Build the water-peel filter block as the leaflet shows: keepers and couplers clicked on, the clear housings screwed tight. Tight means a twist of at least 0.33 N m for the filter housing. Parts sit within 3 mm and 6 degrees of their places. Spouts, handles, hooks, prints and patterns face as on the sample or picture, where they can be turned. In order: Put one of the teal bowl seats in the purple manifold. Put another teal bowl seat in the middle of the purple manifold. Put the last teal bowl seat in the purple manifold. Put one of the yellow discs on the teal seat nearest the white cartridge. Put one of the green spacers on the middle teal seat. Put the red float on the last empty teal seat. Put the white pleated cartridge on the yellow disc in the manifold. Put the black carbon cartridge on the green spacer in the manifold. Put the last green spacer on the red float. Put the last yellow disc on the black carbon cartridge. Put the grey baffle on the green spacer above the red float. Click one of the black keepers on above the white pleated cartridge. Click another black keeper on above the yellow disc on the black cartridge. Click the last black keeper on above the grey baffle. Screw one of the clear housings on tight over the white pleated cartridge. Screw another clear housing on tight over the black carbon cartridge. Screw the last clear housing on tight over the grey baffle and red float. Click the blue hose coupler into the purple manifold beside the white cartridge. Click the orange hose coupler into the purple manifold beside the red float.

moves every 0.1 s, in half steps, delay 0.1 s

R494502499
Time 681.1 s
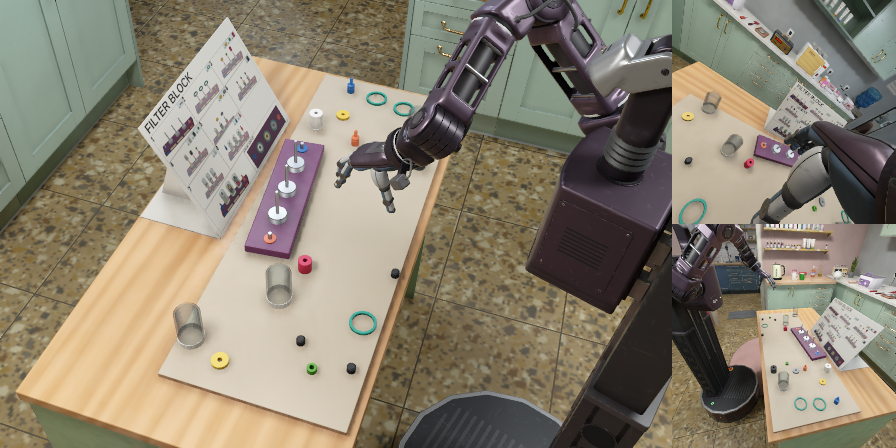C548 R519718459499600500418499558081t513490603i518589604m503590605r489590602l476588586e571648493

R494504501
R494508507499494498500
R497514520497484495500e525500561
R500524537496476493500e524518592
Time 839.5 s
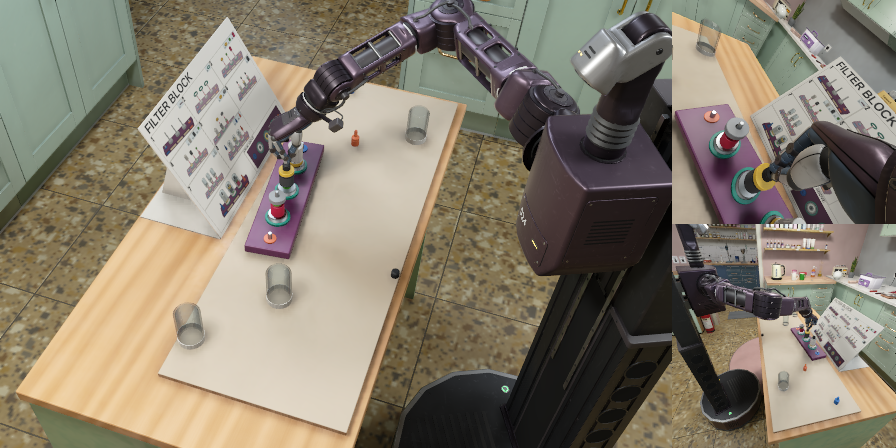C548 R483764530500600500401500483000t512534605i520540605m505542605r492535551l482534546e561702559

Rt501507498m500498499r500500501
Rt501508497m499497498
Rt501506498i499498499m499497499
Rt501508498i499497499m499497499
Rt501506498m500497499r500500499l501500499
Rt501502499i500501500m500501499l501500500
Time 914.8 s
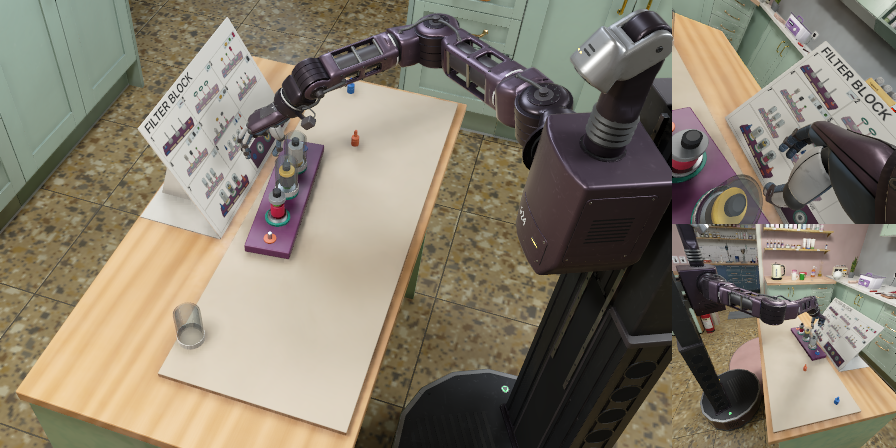C548 R473764535500600500400500495044t512516604i520572606m505572606r492535551l482534546e554710555

R542504471t498489500
R530506460t501489500
R519506470t504492501
R513506487t505496501
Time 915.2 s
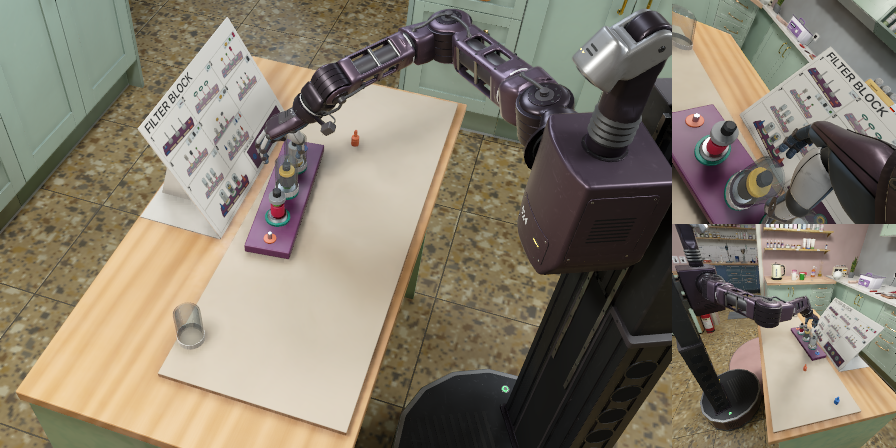C548 R481764530500600500400500495056t507504603i520572606m505572606r492535551l482534546e560709558

R509504496t504502501r500500501l500500501
Rr500500502
R499502498t502504500
Rr500500502l500500501
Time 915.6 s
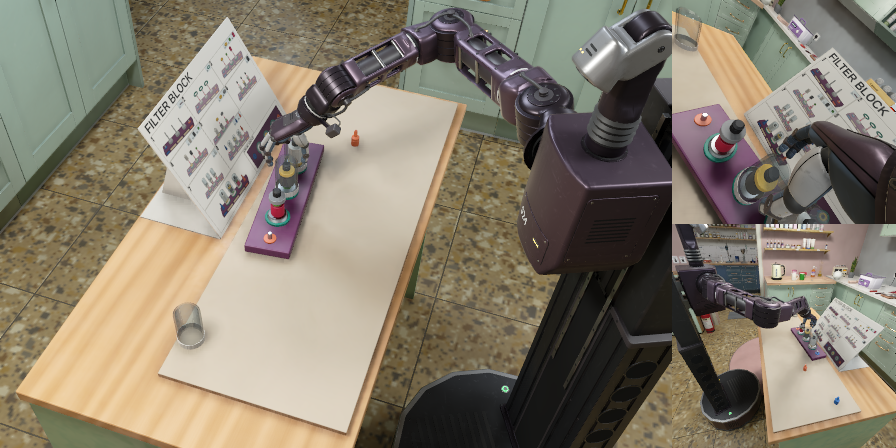C548 R483765530500600500400500495055t512504604i520572606m505572606r492535552l482534547e562709559

Rt501502500l500500501
Rr500500502l500500501
R499508498500496500500l500500501
R499528496500476498500l500500501
R499544496500460498500r500499501
R497534495500470500500
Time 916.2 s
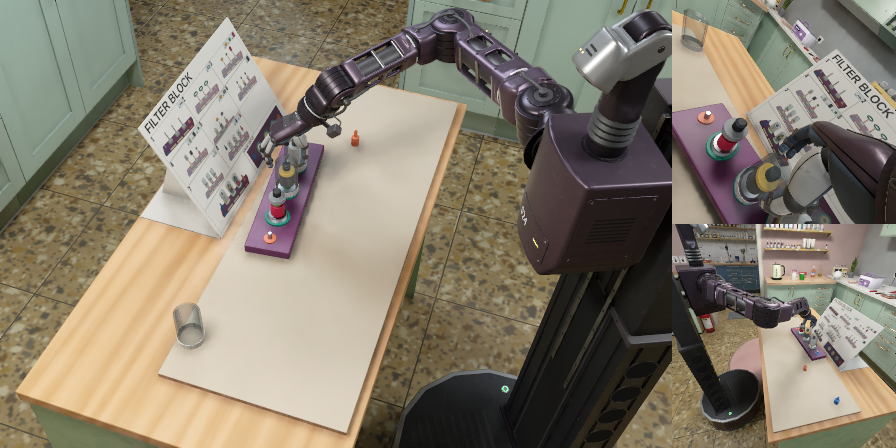C548 R483767530500600500401500488054t512506604i520572606m505572606r492535555l482534549e562709559

Rl500500501
R499504496500498500500l501499501
hold
hold
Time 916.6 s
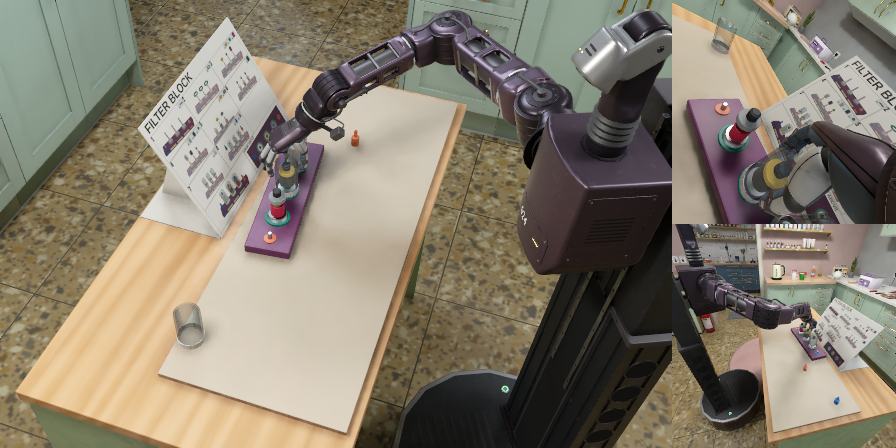C548 R483771530500600500403500475054t512506604i520572606m505572606r492534555l482533550e562710559

R497510495t500506500i500495500m500494500
R497516495t500512500i500489500m500488500
R499518494t500512500i500489500m500488500
R499520494500504500500t500504500i500500499m500499499
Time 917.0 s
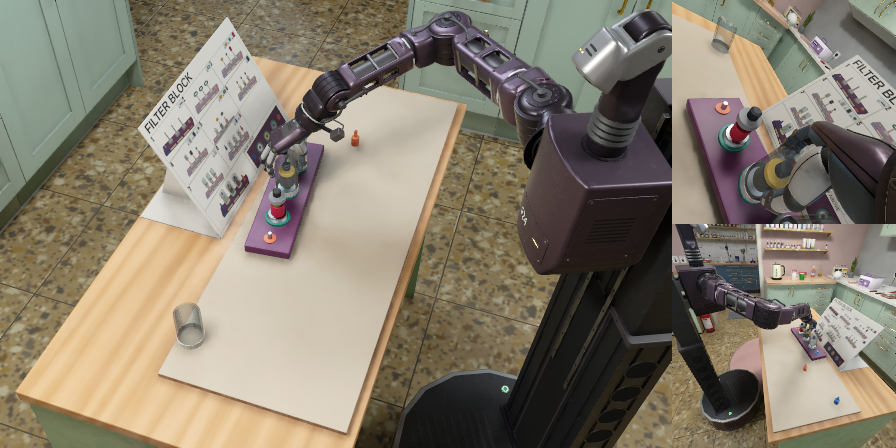C548 R483772530500600500403500475046t512509605i520568606m505567606r492534555l482533550e561711558

R499520496500524498500t502521496i499494499m500493497r500500499l500500499
R501520496500546498500t504538488i498486497m500486494r500500498l500500498
R499518496499558498500t505545483i498480496m500481493r500500498
R499518496499562498500t503544483r500500498l501500498
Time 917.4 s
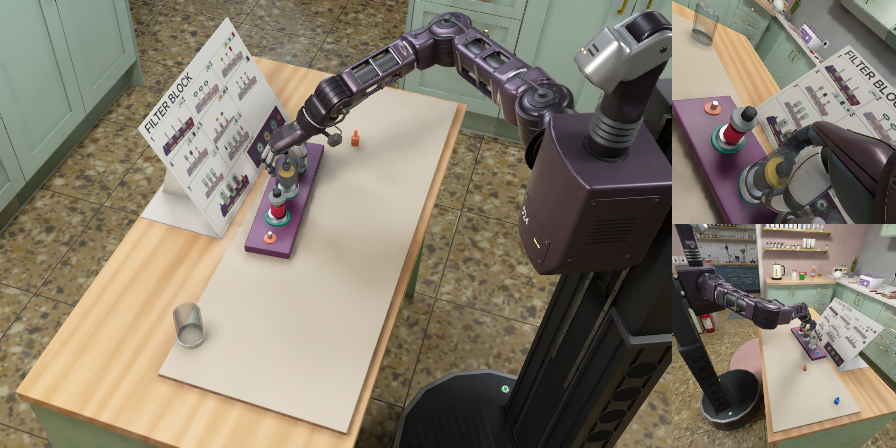C548 R483772530499600501400499492042t514511604i520566605m505565605r492535553l482533549e561711558

R497516495499562498500t503546481i498477494m500478492r500500498l501500498e503494503
R497516493500560500500e498496500
R497516495500560500500r500500498l500500498
R497516495500560498500
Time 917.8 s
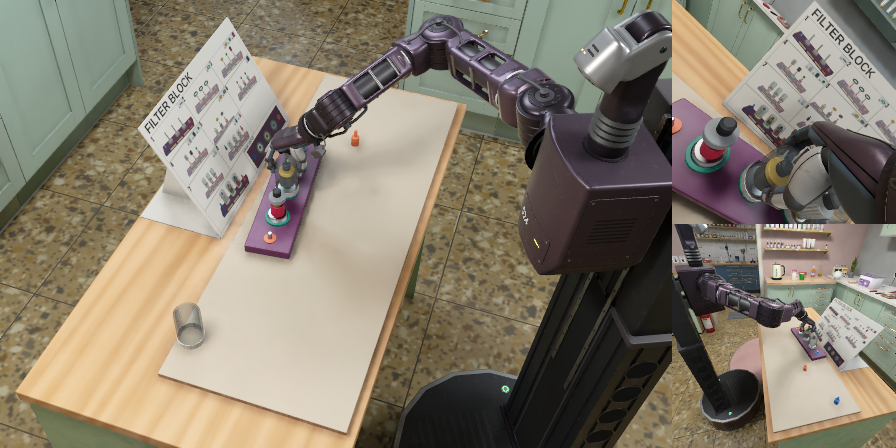C548 R483772530500600500407500535041t513512605i521565605m505565605r492536551l483533547e556712556

R497516495500562498500
R497516495500558500500t504544482i497478495m499479493r500500498l500501498e487494493
R497516495500536500500
hold
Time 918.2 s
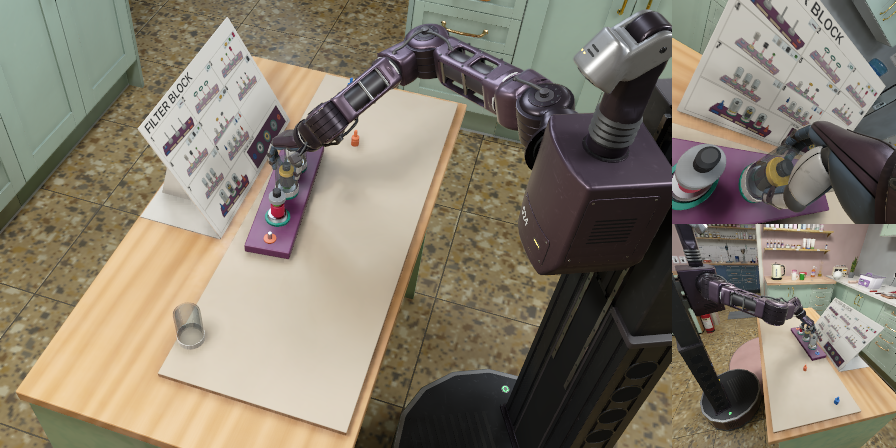C548 R483772530500600500430500572041t512512605i521565605m505565605r492536550l482533545e549714551

Rt505543483i497479495r500500498l500501499
hold
Rt503533490i498484497m500485496
R497514495t501512498i499495499m500495499r500500501
Rt500499500i500501500m500501500l500499501
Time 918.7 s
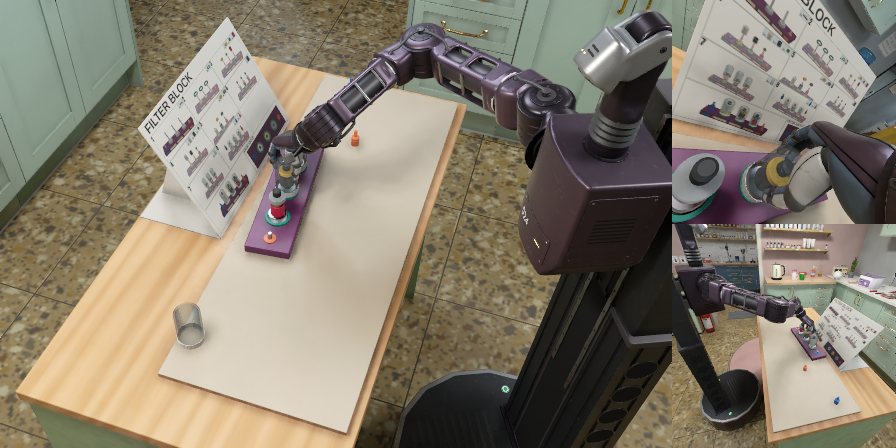C548 R483772530500600500434500575041t512511605i521565605m504565605r492537548l482534543e547713550

R497512495t500497500i500503500m500503500
R497510495t500495500i500505500m500504500
R497506497t500491499i500509500m501510500r500499502l501499502
R497504497500496498500t500495500i500507500m501508500r500497505l501498502e528486521
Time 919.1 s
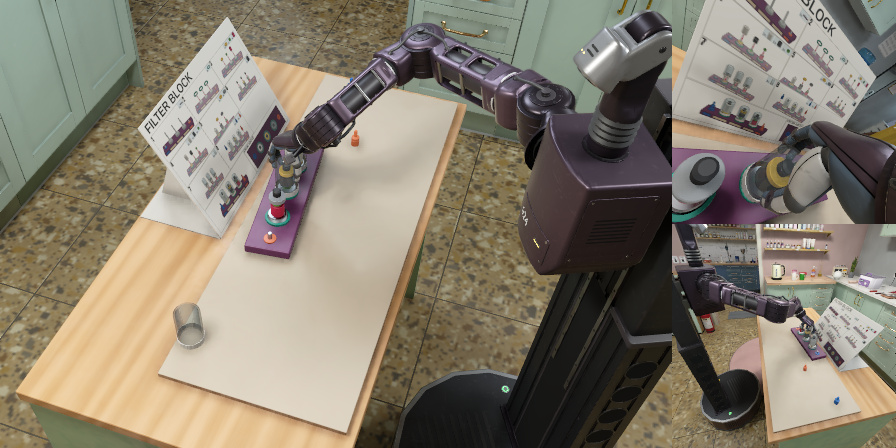C548 R483772530500600500434500575050t512507604i521570605m504569605r492537549l482533544e547713550

R497498497500470498500t500499500i499501500m501502500r500498505l500500504
R497492495500442500500r499498508l500500503
R499494498500428500500t500503500r500499505
R499498498500424500500i500499500r500499502l500500501
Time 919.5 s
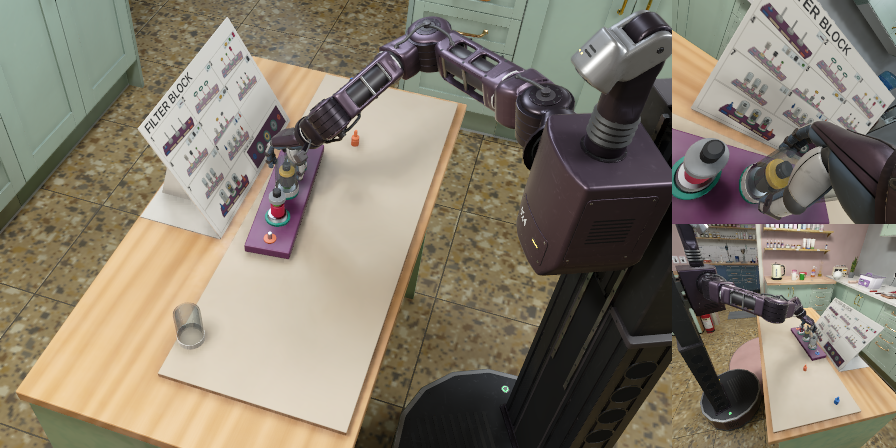C548 R483771530500600500416500554056t512504604i520573605m505573605r492534556l482533548e551711553

R499502496500424500500r500500499l500500501
R499504496500424500500
R499504498498426500500l500500501
R497502497500430500500
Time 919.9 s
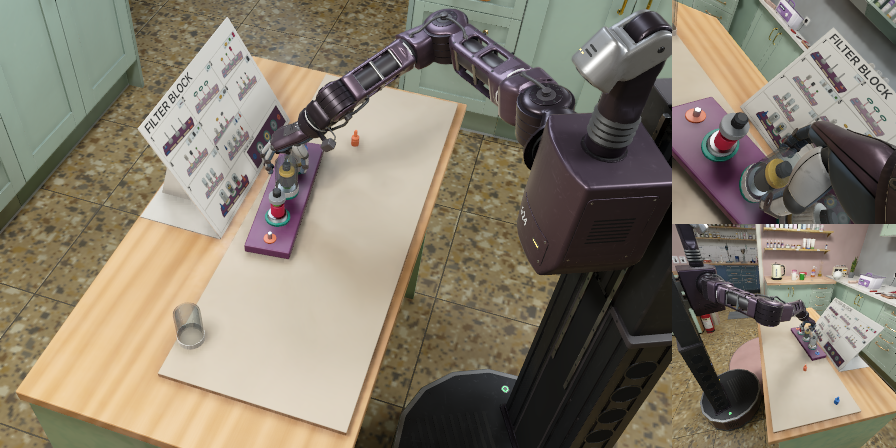C548 R484771529501600500400501500055t512506604i520573605m505573605r492534556l482533549e559709558

R497502497500456502500
hold
R499504496
hold
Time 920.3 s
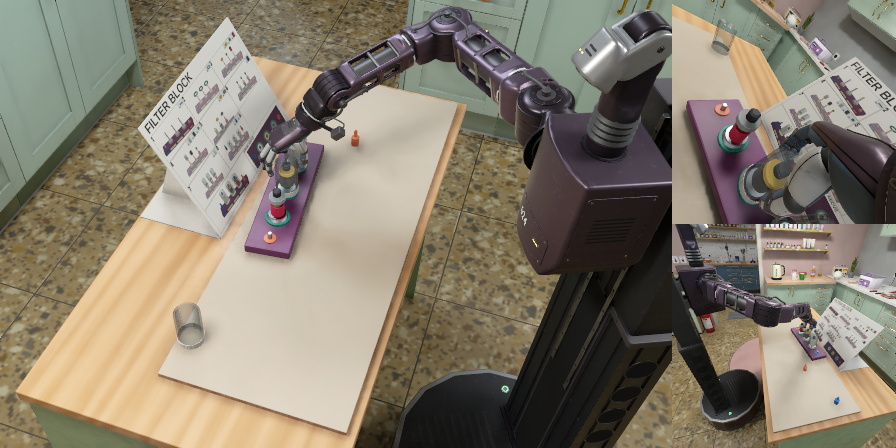C548 R483771530499600500403499475054t512506604i520573605m505573605r492534556l482533549e561708559

Rt500507500i500494500m500494500
R499510496t500513500i500488500m500488500
R499516496i500488500m500488500
R497520495t501505500i499500500m500501500
R499524496500504498500t502522496i499494499m500494498r500500498l501501499
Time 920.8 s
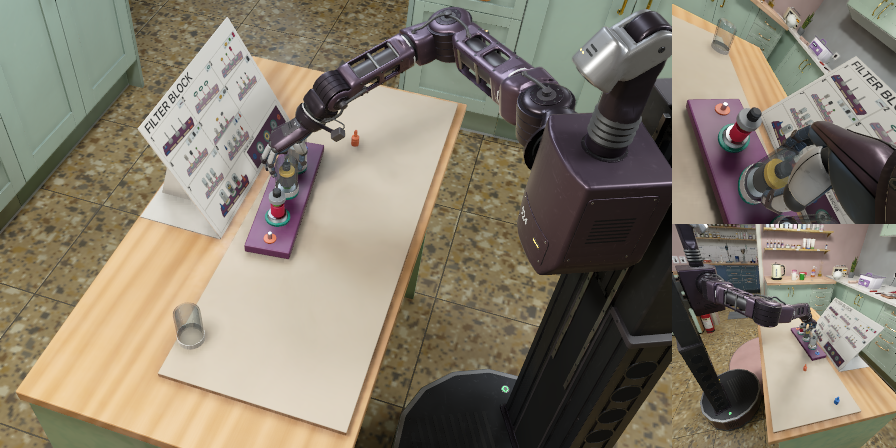C548 R483771530499600500403499475044t512509605i520566606m505566606r492534556l482533549e561709558

R499520496501524496500t504539488i498485497m500486495l501500498
R499520496501546496500t505545483i498480495m499482494r500500498
R499518496500558498500r500500498l501500498
R499518496500560500500t504546481i498477494m500480494r500500498l501500498
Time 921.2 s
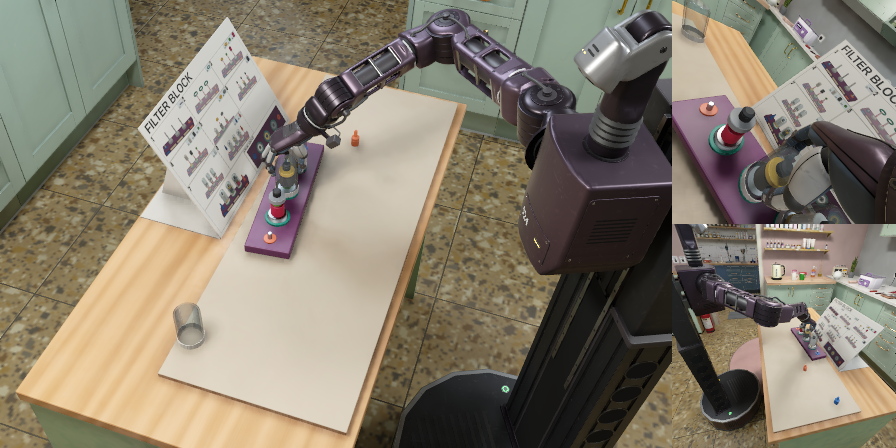C548 R483772530500600501400500497041t513512604i519566605m504565604r491535553l482533548e560709558

R497518495498562500500r500500498
R497518495498562500500r500500498l500500498e498498500
R497518497500562498500
R499518498500562498500t508546481i498478494m499479493r500500498l500500498
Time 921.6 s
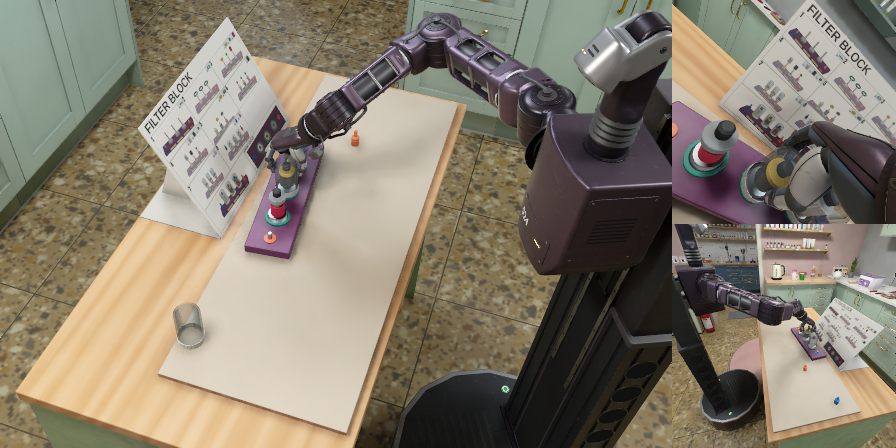C548 R483772530500600500408500540041t509512604i520565605m506566605r491536551l483533546e555710556

R499518498500562500500
R500518498500560500500t512544483i498481495m498480494r500501498l500501499
R500518498500540498500t514540485i497484496m498482494l500501499
Rt517536489i497487497m498484495
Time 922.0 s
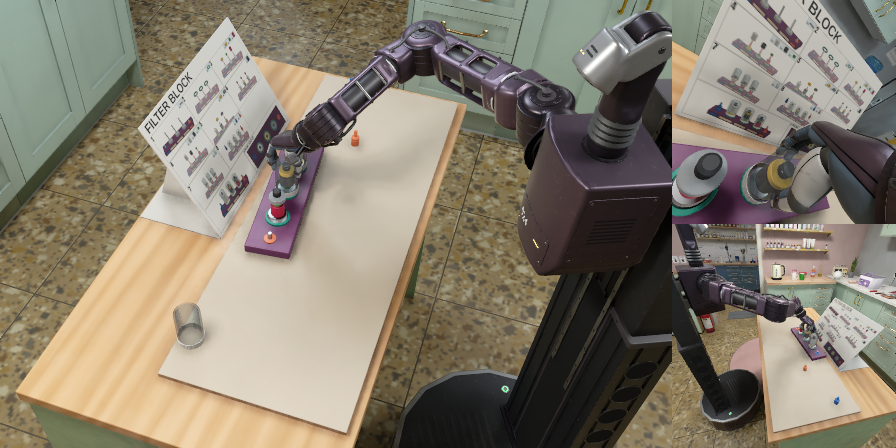C548 R483772530500600500431500573040t502512604i522563605m507566605r491538551l482533544e548712551

Rt519532492i497489498m498486496l500501499
Rt519530493i497491499m498487497
Rt513522496i497493499m498490498r500499499e525492518
R502516499t502508500i499497500m499497500r500499500
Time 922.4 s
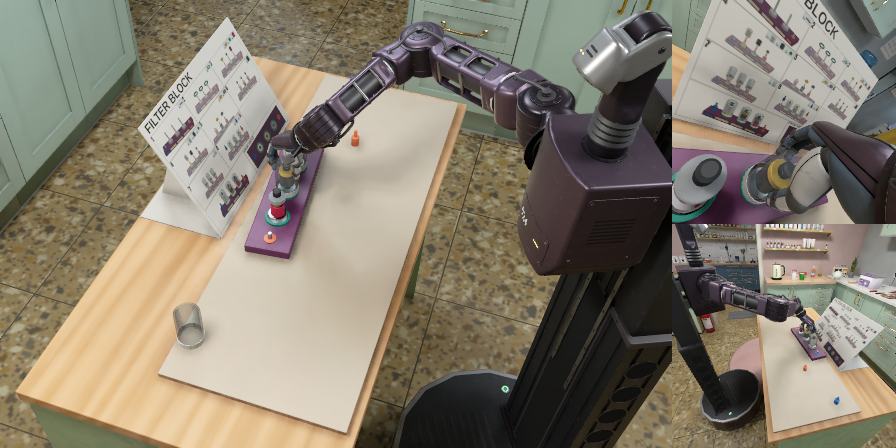C548 R483772530500600500433500574041t508511604i522563605m507566605r491539550l482534543e547712550

R502514499t496499500i500501500m500501500r500500501l500499501
R502512499t497497499i500503500m500503500e528490521
R500510498t498496499i500504500m501504500e526482520
R499506498t503490499i499511500m500511500r500499501l500500501
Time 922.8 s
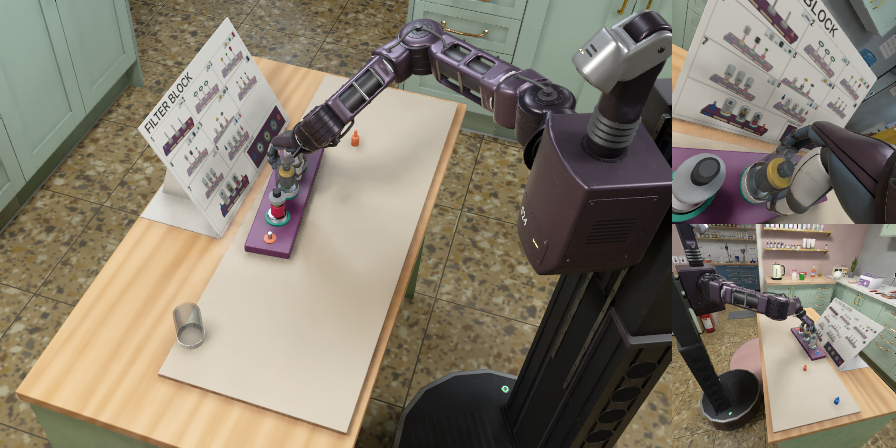C548 R483772530500600500434500575047t505509604i522566605m507569605r491539550l482534544e546711550

R499502498t505494500i498511500m499507500r500497503l500501503
R499496498t506499501i498505500m498501500r500495505l500499504
R497492497t504503501i499498500m499496500r500495505l500499503e531484524
R497494497t503503501r500499502l500500501e528484521
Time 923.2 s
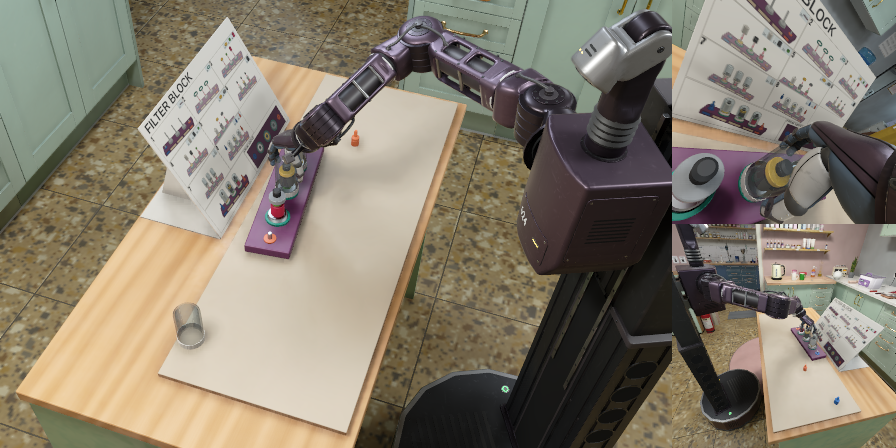C548 R483771530501600500435500576060t510503604i520576605m506575605r491535554l482533547e546709550

Rt502502500r500500501l500500501
hold
Rl500500501
Rl501500501
Rl501500501
hold
Rl500500501
hold
R496502499
hold
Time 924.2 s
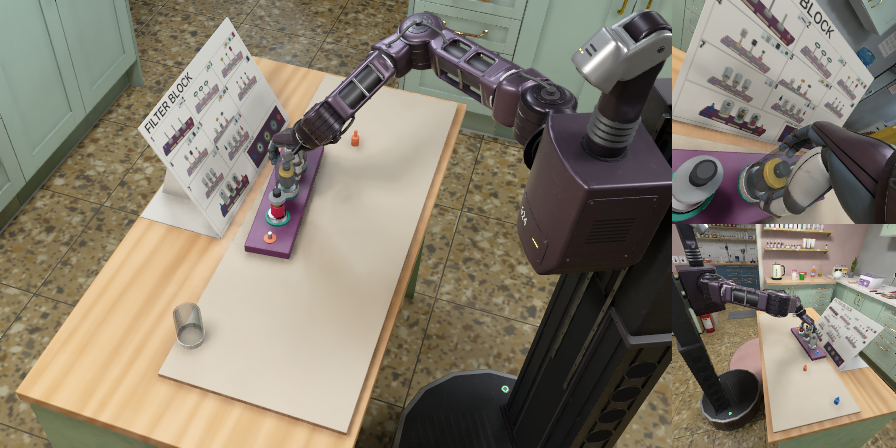C548 R483771530501600500435500576054t513506604i520573606m506573605r491534556l482533550e546707550

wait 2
Rt500497500i500503500m500503500
R497500497
R497486497e530480523
R495470497t500499500e528470523
R489458493500498500500e530470519
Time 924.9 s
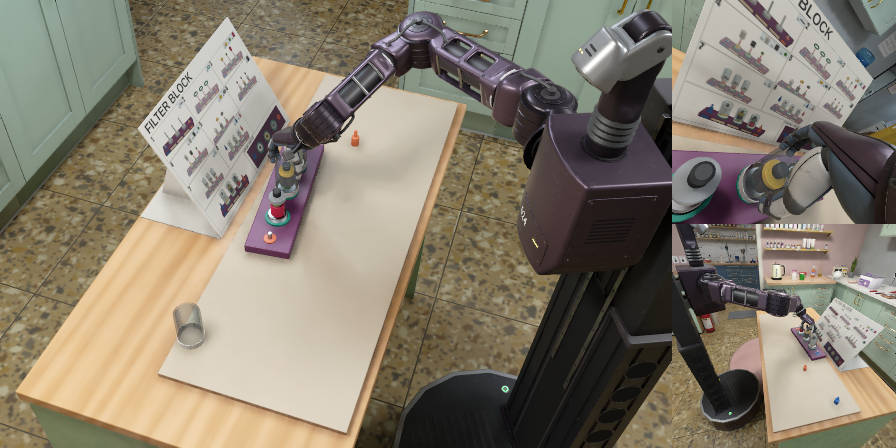C548 R483769530500600500435500576059t512503604i520575606m506575605r491534556l482533550e546706550

R482456490500496500500e525470516
R466470480500490500500e509466504
R449486470500484500500e497472495
R430496457500480500500e483482484
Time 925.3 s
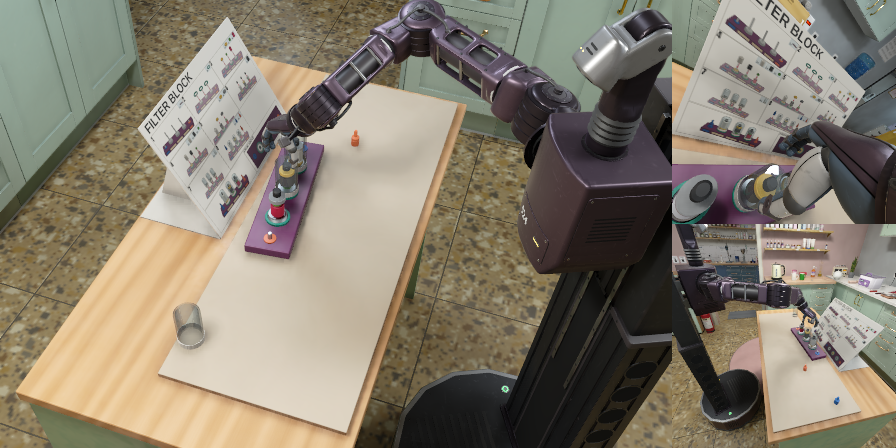C548 R480761528500600500432500573060t512503604i520576606m506575605r491534556l482533550e544698548

R418504446502476500500
R414510437502474500500
R416510429500472500500
R421510422500472500500
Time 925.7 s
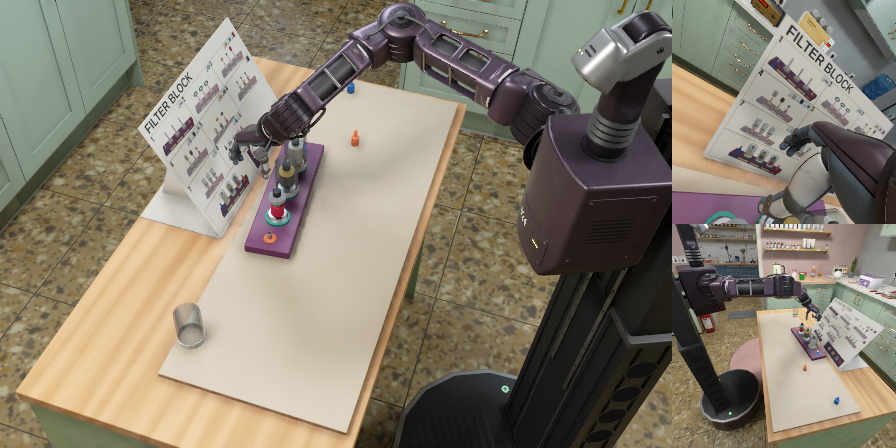C548 R464760517500600500420500561060t512503604i520576606m506575605r491534556l482533550e533696536

R425510415500472500500
R432512411500470502500
R439512408500470502500
R447512402502470500500
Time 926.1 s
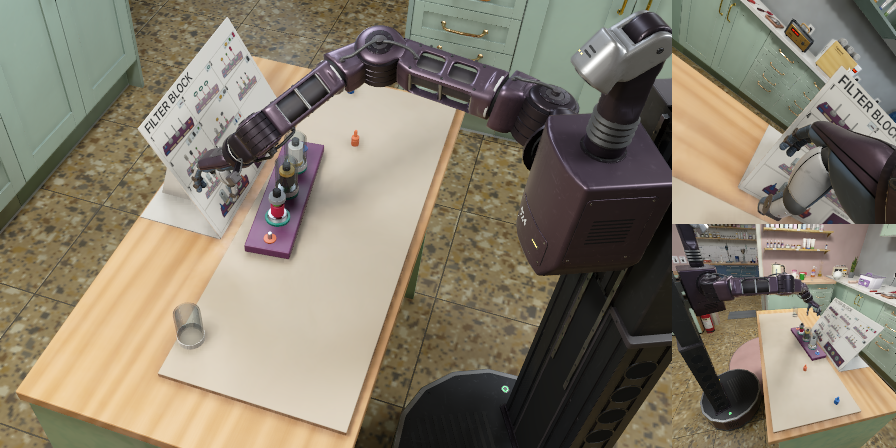C548 R449762499501600500409501542060t512503604i520576606m506575605r491534556l482533550e522699521

R452512397502470500500
R461512393500470502500
R469514392500470502500
R480514391500470502500
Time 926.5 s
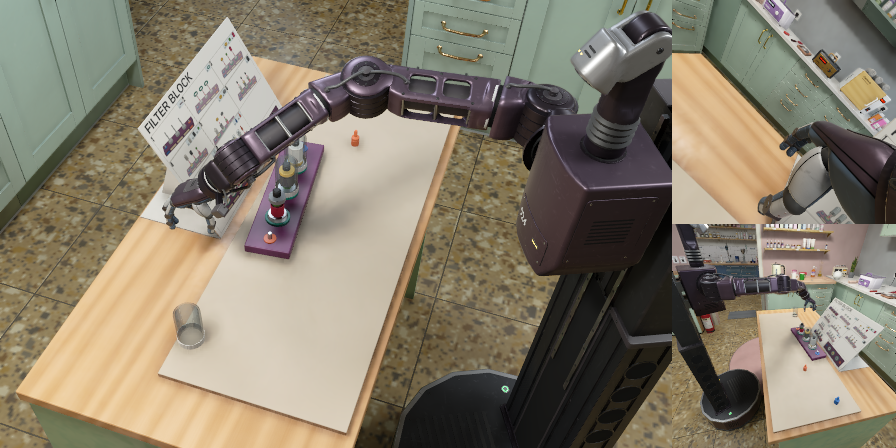C548 R440763478500600500402500521060t512503604i520576606m506575605r491534556l482533550e517704503

R487512388500470500500
R495512390500470500500
R499510397500472502500
R501510414500478502500
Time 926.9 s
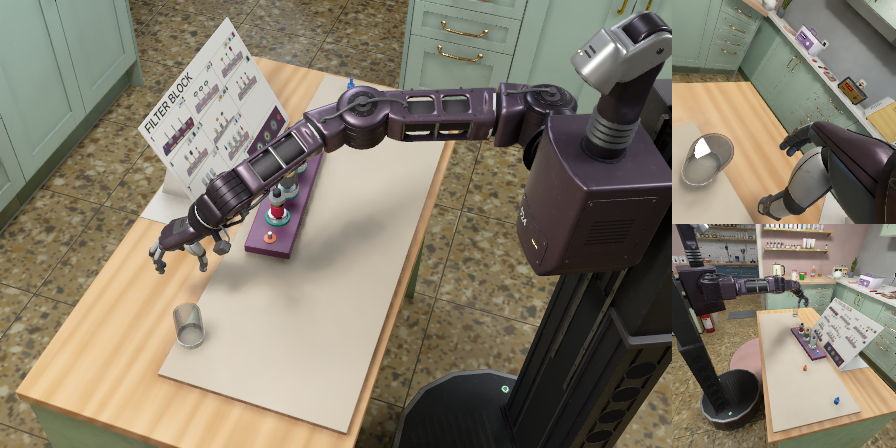C548 R440765455500600500400500499060t512503604i520576606m506575605r491534556l482533550e515708488

R502510431500482500500
R497508450502486500500
R493506468502492500500
R490506483
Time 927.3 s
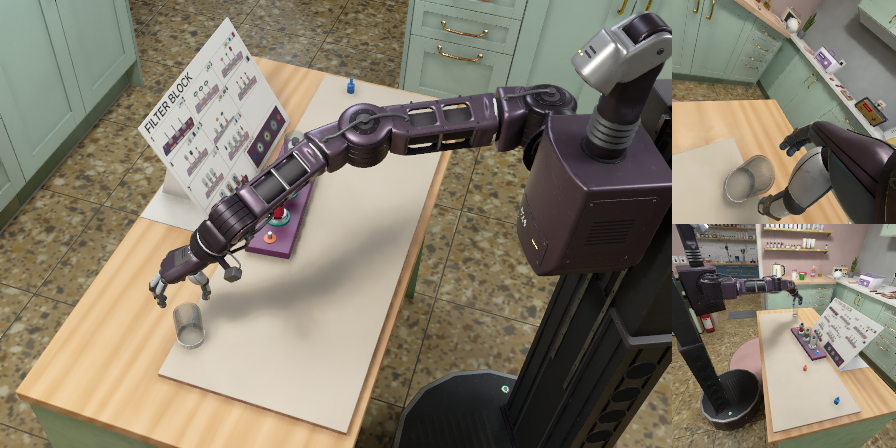C548 R442766440499600500401499484060t512503604i520576606m506575605r491534556l482533550e516710480

hold
hold
hold
hold
R487516495
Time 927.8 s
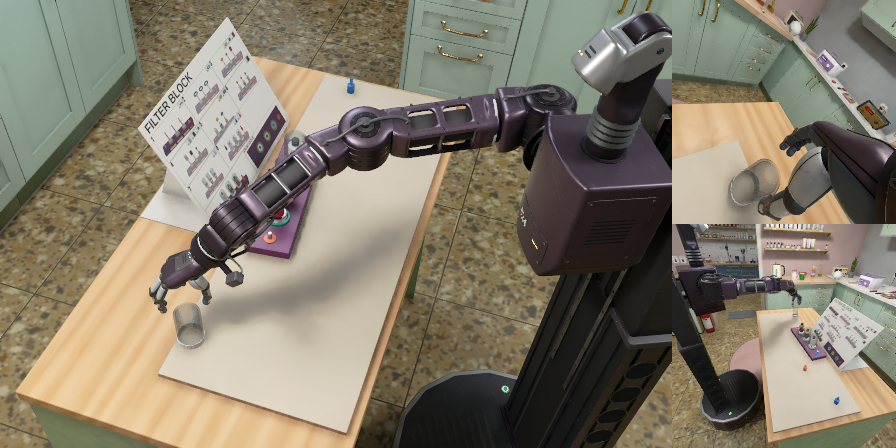C548 R443767439499600500401499483060t512503604i520576606m506575605r491534556l482533550e516710479

R487528495
R485538494
R485540494
R485534494
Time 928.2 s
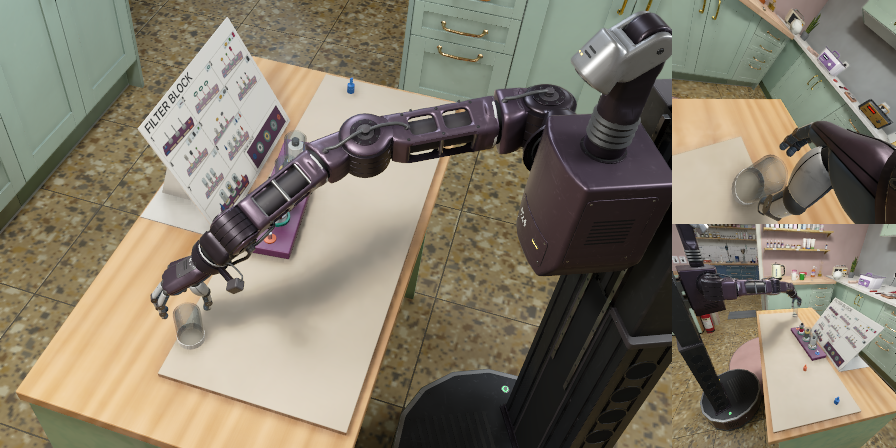C548 R443772439499600500401499483060t512503604i520576606m506575605r491534556l482533550e516713477

R485524494500500500500
hold
R485508494
hold
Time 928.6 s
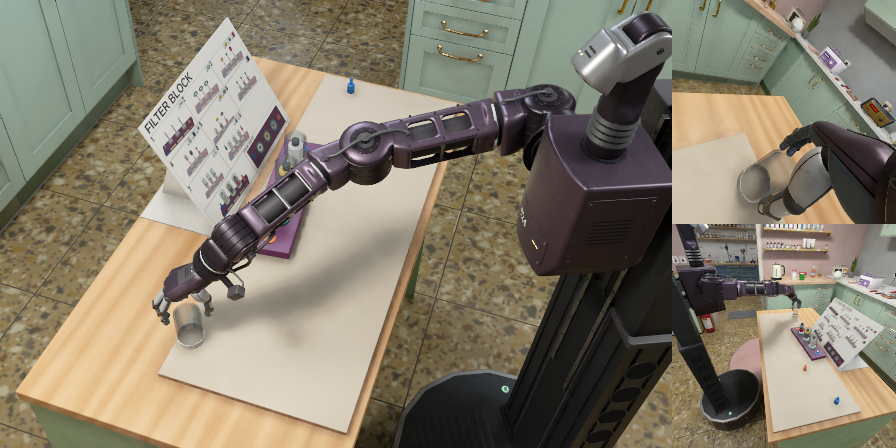C548 R443775439499600500401499483060t512503604i520576606m506575605r491534556l482533550e517716476

hold
Rt500506500i500496500m500495500
hold
Rt500506500i500496500m500495500
Rt500505500i500496500m500495500
Rt500505500i500496500m500495500
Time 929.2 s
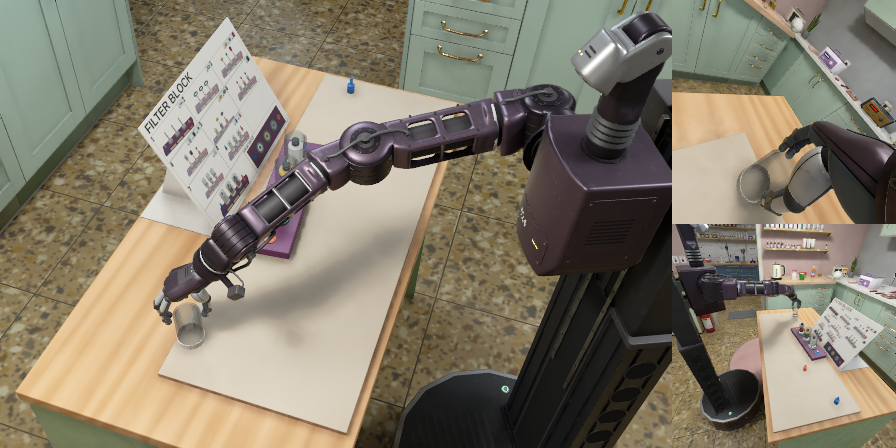C548 R443775439499600500401499483050t512509604i520572606m506570605r491534556l482533550e517716476

Rt500505500i500496500m500495500
Rt500499500i500495500m499500500
Ri500495500
Rt500504500i500499500m500497499r500500499
Rt501511500i499498500m500495499r500500498l500500499
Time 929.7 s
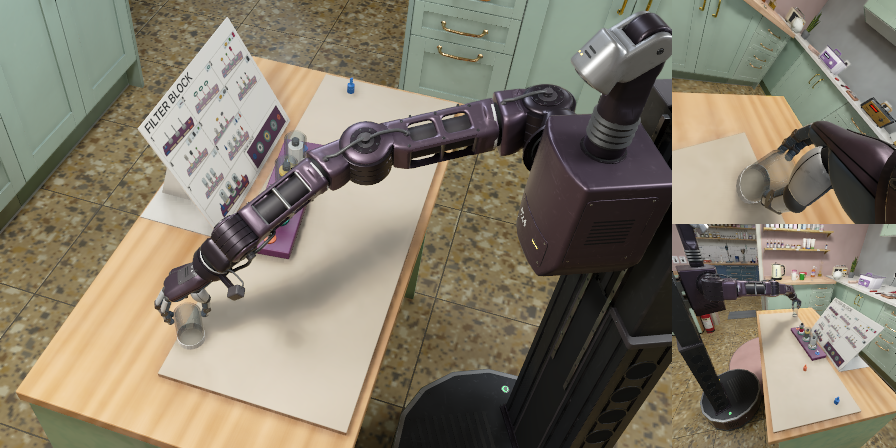C548 R443775439499600500401499483046t512509604i520567606m505568606r491534556l482533550e517716476

Rt501516498i499496499m500493498l501500498
Rt501514498m500494499r500500497
R486500497i499494499m500493499l501500498
R490490500500498498500r500500498l501500498
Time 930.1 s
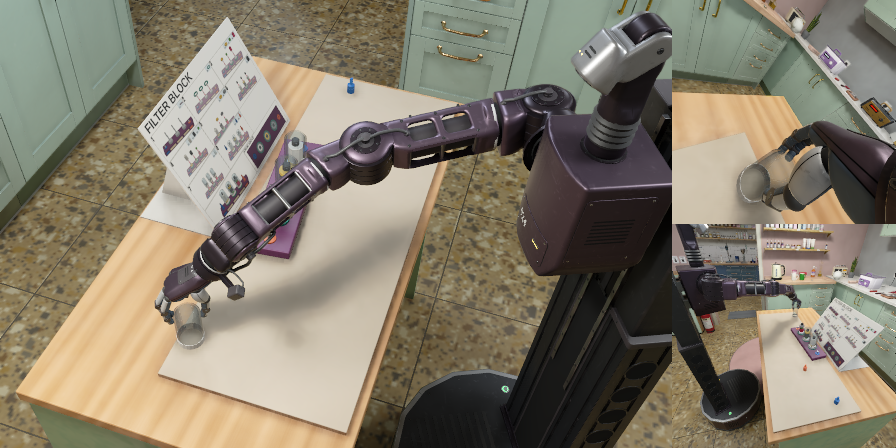C548 R443775439499600500401499483043t513512604i520568605m505567605r491534554l482533548e517716476

R497480512r500500498l500500498
R505470530500496500500
R517464551500494500500r500500498l500500498
R531464571500492498500
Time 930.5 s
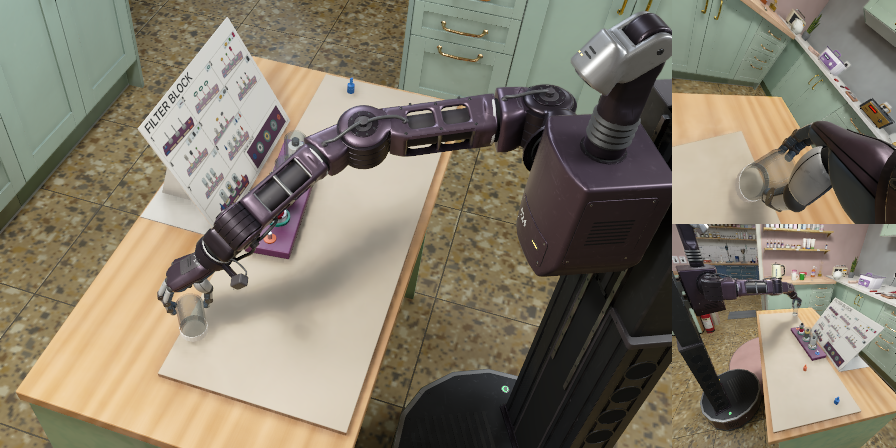C548 R445771442499600500402499482043t513512604i520568605m505567605r492534552l482533546e515711484

R541466581500490498500r500500498l500501498
R543464588500490498500
R543464588500490498500r500501498
R543464588500490498500
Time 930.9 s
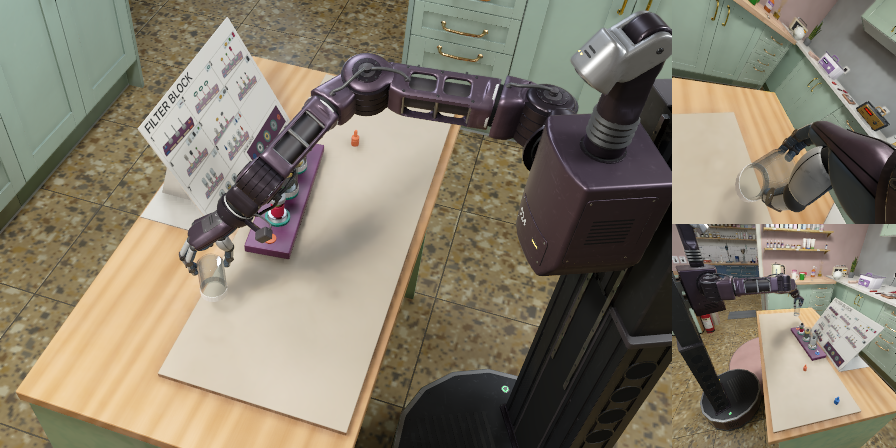C548 R454762460499600500403499475043t513512604i520568605m505567605r492534550l482534544e518702509

R543464590500490498500
R543464590500490498500
R543464590500490498500t500512498r500501499l500501499
R543462590500490498500
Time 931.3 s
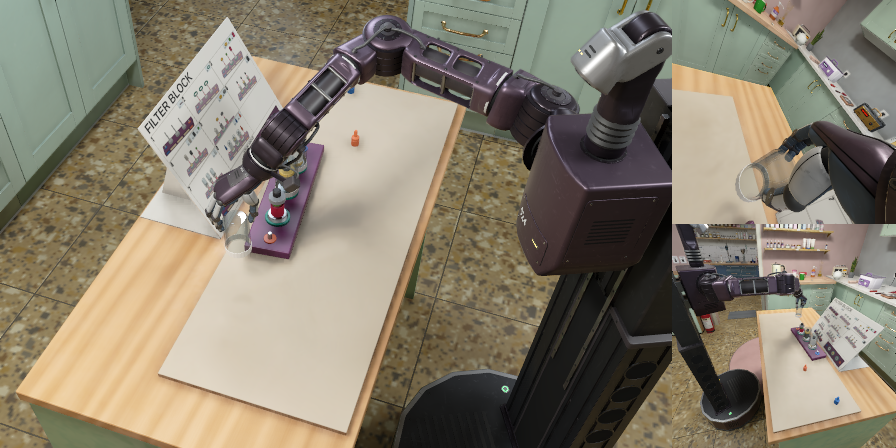C548 R464754479500600500405500469043t513512604i520568605m505567605r492535548l482534544e528696530

R543466590500490498500
R541472588500490498500
R536484576500492498500
R527500562500492498500
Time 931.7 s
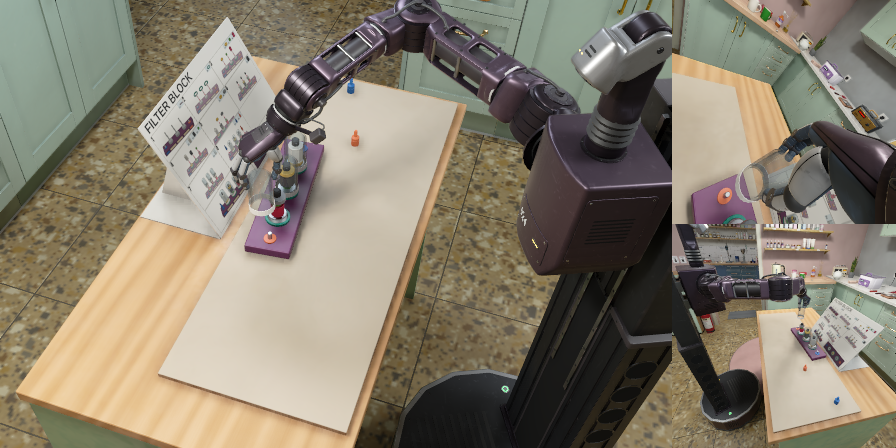C548 R474746499500600500407500462043t512511604i520568605m505567605r492536548l482535543e543695547

R519508543
R512510527
R505508513502498499500
R499506504
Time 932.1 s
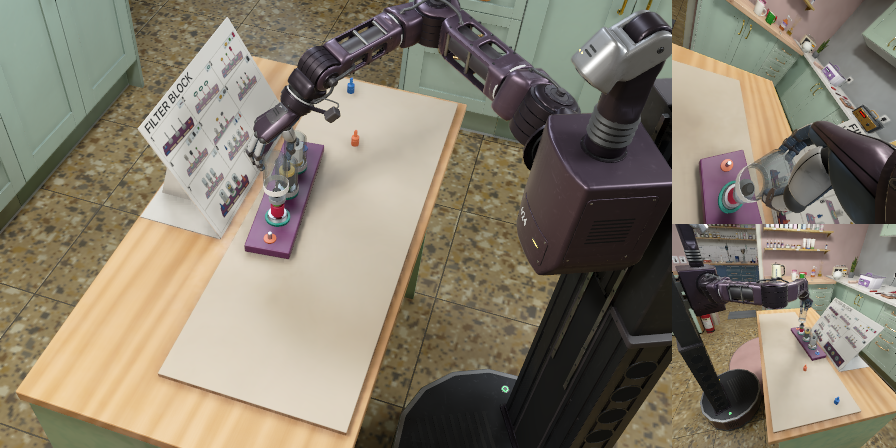C548 R479746510500600500409500459043t512511604i520568605m505567605r492536548l482535543e551697553

hold
R497504497500500500500
hold
hold
hold
